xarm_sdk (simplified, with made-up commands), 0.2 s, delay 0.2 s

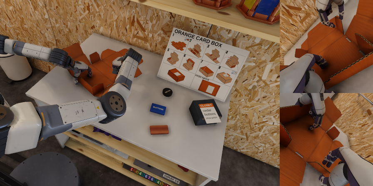R 668 -15 53, 18 -1 -98, 2 100 0, 29, tips 15 24 124, 24 68 125, 6 68 125, -10 40 66, -21 39 59. L 505 123 19, -6 0 -100, -100 -2 6, 72, tips 15 -2 124, 23 -90 125, 6 -88 124, -10 -40 65, -21 -39 59. Base. Camera 124 -576 823, 52 38 -77, 67 -74 8
right.set_servo_cartesian([668.3, -14.8, 53.1, -179.9, 10.2, 178.6])
right.set_gripper_position(257)
right.move_thumb(14.9, 24.4, 124.3)
right.move_index(23.7, 68.4, 125.5)
right.move_middle(5.9, 68.3, 125.4)
right.move_ring(-9.9, 40.3, 66.0)
right.move_little(-21.0, 39.2, 59.4)
left.set_servo_cartesian([504.5, 122.9, 19.1, 176.5, -0.1, -88.6])
left.set_gripper_position(638)
left.move_thumb(15.1, -2.0, 124.3)
left.move_index(23.3, -90.1, 124.8)
left.move_middle(6.1, -88.1, 124.4)
left.move_ring(-9.7, -40.2, 65.3)
left.move_little(-21.5, -39.2, 58.9)
base.move(0.0, 0.0, 0.0)

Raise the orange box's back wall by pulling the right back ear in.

right.set_servo_cartesian([669.5, -14.8, 51.5, -179.9, 10.1, 178.6])
right.set_gripper_position(137)
right.move_thumb(14.9, 30.0, 124.3)
right.move_index(23.7, 60.6, 125.5)
right.move_middle(5.9, 60.5, 125.4)
right.move_ring(-9.9, 40.4, 66.1)
right.move_little(-21.5, 38.4, 59.7)
left.set_servo_cartesian([501.6, 124.2, 8.7, 174.2, 0.2, -88.6])
left.set_gripper_position(626)
left.move_thumb(15.2, -3.0, 124.4)
left.move_index(24.1, -92.0, 125.0)
left.move_middle(6.0, -86.4, 125.1)
left.move_ring(-9.7, -40.2, 65.4)
left.move_little(-21.3, -39.2, 59.0)
base.move(-0.1, 0.1, 0.0)
